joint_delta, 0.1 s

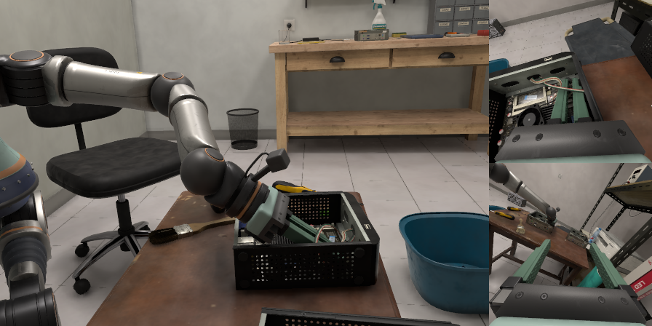R joints 17 9 -17 137 -124 66 -38, 393 21 222, 44 89 -7, 84 -39 38, 80. L joints 73 64 -88 73 -152 65 86, 564 623 35, 42 71 -56, 83 -55 -7, 7. Torso joints 21. Camera 1021 307 358, -89 35 -31, 38 92 -5

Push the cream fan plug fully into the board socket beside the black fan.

R500500500500501500500500 L499499500503493507509501
